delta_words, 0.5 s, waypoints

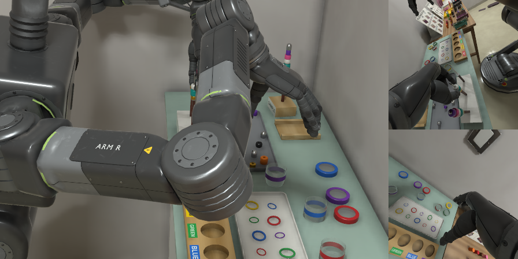R 165 529 987, 0 100 0, 100 0 7, 96, tips 15 -12 123, 21 106 124, 4 106 125, -13 107 122, -28 104 102. L 29 658 1425, -16 99 -5, -33 0 94, 9, tips 15 -30 125, 15 -64 126, 7 -44 70, -9 -41 63, -21 -39 57. Base. Camera 1584, 2 48 88, 100 -4 0

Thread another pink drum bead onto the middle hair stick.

R right 0 L right 1 up 7 open 3t500502500i499498500m499500504r500501502l500500502 B500500500
